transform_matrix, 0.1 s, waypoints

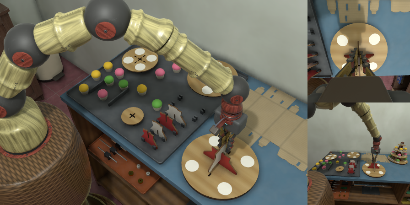R 489 -499 888, -1 0 -100, 2 -100 0, 4. Base. Camera -144 -846 1899, 45 50 -74, 68 -73 -7
matrix: 1.000 0.016 -0.007 0.489 0.016 -1.000 -0.002 -0.499 -0.007 0.002 -1.000 0.888; gripper: 0.004
base: 0.000 0.000 0.000

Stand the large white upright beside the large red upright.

matrix: 1.000 0.003 -0.004 0.488 0.003 -1.000 0.003 -0.500 -0.004 -0.003 -1.000 0.878; gripper: 0.000
